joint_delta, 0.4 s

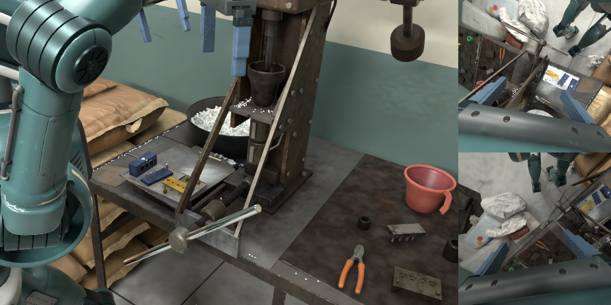R joints 170 20 -141 67 -25 115 -153, 358 -213 596, 0 0 -100, 0 100 0, 110. L joints 154 48 -115 87 -39 96 -98, 397 217 522, 15 -37 -92, -61 70 -38, 110. Torso joints 317. Base. Camera 87 -818 800, 38 78 -49, 91 -41 6

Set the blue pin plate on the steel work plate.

R500500500500500501500500 L466674599706421419853500 B500500500
